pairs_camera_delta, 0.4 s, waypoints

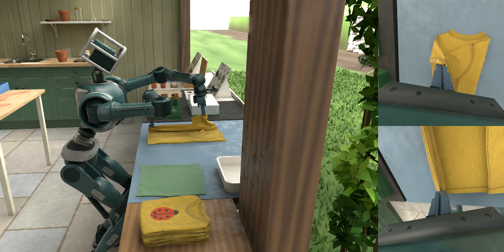R -215 -7 1821, -3 76 64, 8 64 -76, 2. L 85 -76 1799, 16 82 55, -1 56 -83, 2. Base. Camera 1454, -1 -94 -33

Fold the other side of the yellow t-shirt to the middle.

R: position x=+2 y=+15 z=-15 rotation rx=+6.1 ry=-0.3 rz=+0.7 grip=-1 | L: position x=+3 y=+37 z=-35 rotation rx=+5.1 ry=+9.5 rz=+2.6 grip=-2 | base forward=+0 left=+0 turn_left=+0.0
